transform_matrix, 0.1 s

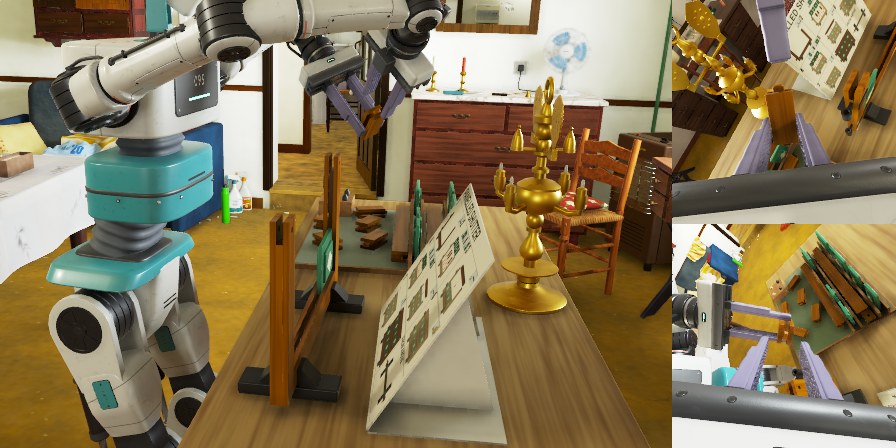R 502 22 386, -34 68 -65, 67 -31 -68, 48. L 471 95 327, 64 -31 -70, -68 -65 -34, 35. Base. Camera 725 -1309 546, -21 93 -29, 97 23 3
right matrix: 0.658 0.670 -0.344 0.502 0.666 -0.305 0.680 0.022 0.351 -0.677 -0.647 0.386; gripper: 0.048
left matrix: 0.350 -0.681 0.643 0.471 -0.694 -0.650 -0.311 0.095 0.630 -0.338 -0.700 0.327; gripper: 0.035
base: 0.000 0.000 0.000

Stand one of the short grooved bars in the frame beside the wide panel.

right matrix: 0.677 0.651 -0.343 0.502 0.652 -0.315 0.689 0.034 0.340 -0.691 -0.638 0.383
left matrix: 0.343 -0.680 0.648 0.472 -0.693 -0.649 -0.314 0.094 0.634 -0.342 -0.694 0.329; gripper: 0.000
